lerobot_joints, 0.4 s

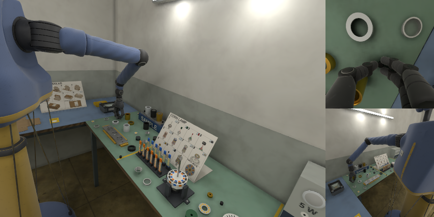R joints 81 54 -120 90 -53 -6 76, 699 -486 22, 0 0 -100, 64 77 0, 5, tips 0 -16 176, 15 11 177, -15 11 177. Torso joints 889. Base. Camera -833 -720 730, 93 -12 -36, -9 -99 10
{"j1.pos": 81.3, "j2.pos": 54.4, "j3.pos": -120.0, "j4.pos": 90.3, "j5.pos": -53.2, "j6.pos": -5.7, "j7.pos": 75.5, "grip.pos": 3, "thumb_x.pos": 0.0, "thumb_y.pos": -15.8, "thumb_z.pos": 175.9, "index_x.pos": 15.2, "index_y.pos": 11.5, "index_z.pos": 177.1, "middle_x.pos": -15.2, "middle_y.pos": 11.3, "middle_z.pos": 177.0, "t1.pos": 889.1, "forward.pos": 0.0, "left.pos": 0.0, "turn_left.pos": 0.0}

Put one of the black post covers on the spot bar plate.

{"j1.pos": 82.3, "j2.pos": 55.4, "j3.pos": -119.7, "j4.pos": 92.1, "j5.pos": -54.2, "j6.pos": -6.0, "j7.pos": 75.0, "grip.pos": 0, "thumb_x.pos": 0.0, "thumb_y.pos": -10.1, "thumb_z.pos": 174.0, "index_x.pos": 15.2, "index_y.pos": 7.9, "index_z.pos": 176.0, "middle_x.pos": -15.2, "middle_y.pos": 8.0, "middle_z.pos": 176.0, "t1.pos": 889.1, "forward.pos": 0.2, "left.pos": 0.0, "turn_left.pos": 0.0}
